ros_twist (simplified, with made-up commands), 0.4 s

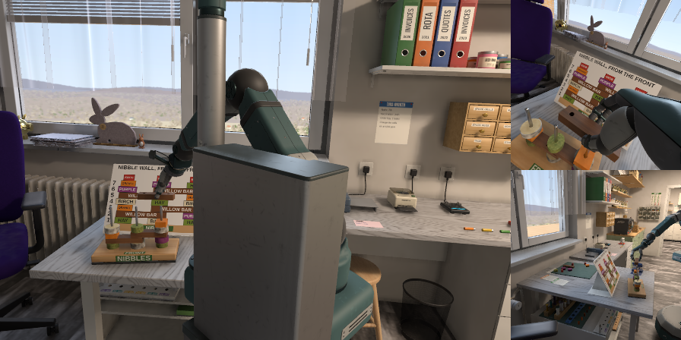R 96 686 982, -35 25 -90, 58 81 0, 26, tips 15 25 124, 24 67 125, 6 64 125. Base. Camera -442 -327 1341, 69 69 -23, 71 -70 4

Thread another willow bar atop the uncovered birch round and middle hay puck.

twist: {linear: {x: 0.004, y: 0.000, z: 0.000}, angular: {x: 0.00, y: 0.00, z: 0.00}}
gripper: {position: 0.011}
thumb: {thumb_x: 0.000, thumb_y: 0.000, thumb_z: 0.000}
index: {index_x: 0.000, index_y: 0.000, index_z: 0.000}
middle: {middle_x: 0.000, middle_y: 0.000, middle_z: 0.000}
cmd_vel: {linear: {x: -0.025, y: 0.000}, angular: {z: 0.025}}
